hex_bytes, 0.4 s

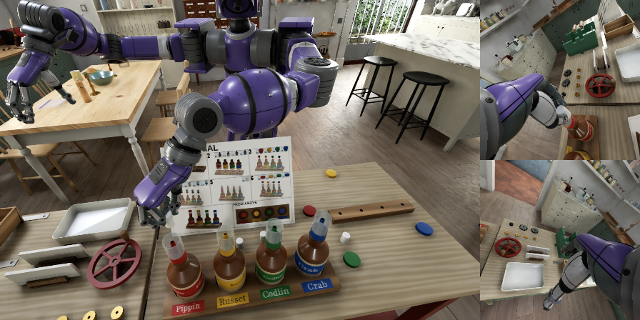R -519 232 537, 0 100 0, -36 0 -93, 96, tips 15 -12 123, 21 106 124, 4 106 125, -13 107 122. L -166 359 278, 0 100 0, 76 0 65, 14, tips 15 -31 124, 24 -60 126, 6 -61 125, -10 -43 56. Base. Camera 643, -2 62 78, 100 4 0

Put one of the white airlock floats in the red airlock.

8008008008008008000008008008008008008008008008008008008006C77678057FB8057D2FED800800800800800800800800800800800800800800800
